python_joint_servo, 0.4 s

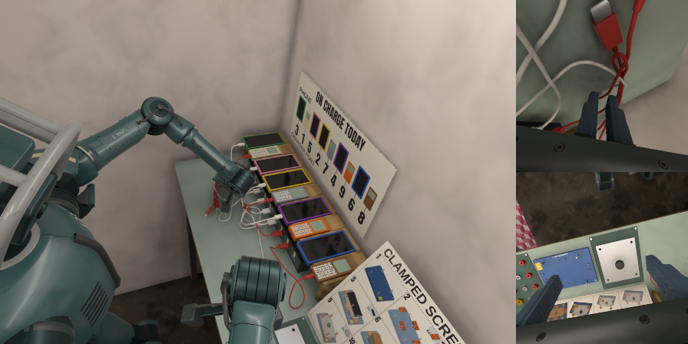R joints 125 53 -99 117 -63 98 -116, 362 -206 268, 0 0 -100, 0 100 0, 110. L joints 97 40 -127 86 69 -94 96, 494 410 34, -5 71 -70, -72 46 52, 11. Torso joints 380. Base. Camera 257 -405 866, 30 68 -67, 94 -33 9
right.servo_j([2.178, 0.929, -1.726, 2.047, -1.097, 1.702, -2.021])
right.gripper.move(0.110)
left.servo_j([1.697, 0.702, -2.212, 1.494, 1.202, -1.634, 1.677])
left.gripper.move(0.011)
torso.move(0.380)
base.move(0.000, 0.000, 0.000)

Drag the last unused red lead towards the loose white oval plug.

left.servo_j([1.696, 0.704, -2.213, 1.491, 1.199, -1.633, 1.668])
